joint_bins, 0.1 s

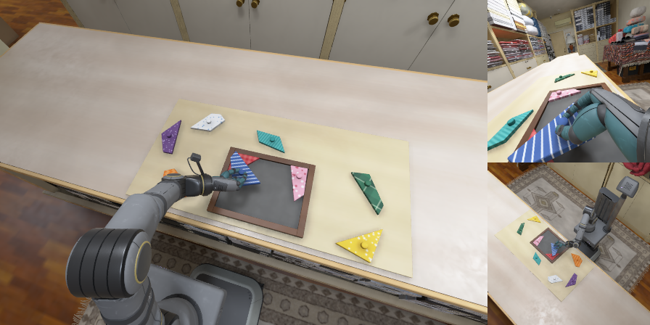R joints -1 21 17 124 90 -65 29, 507 -53 977, 81 -23 -54, -28 -96 -1, 7, tips 14 25 104, 14 50 106, 5 38 53. Torso joints 545. Base. Camera 214 -198 1642, 44 20 -88, 29 -96 -7

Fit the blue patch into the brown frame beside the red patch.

123 130 131 126 143 115 133 0 128 128 128 128 128 128 128 128 128 128 128 128 128
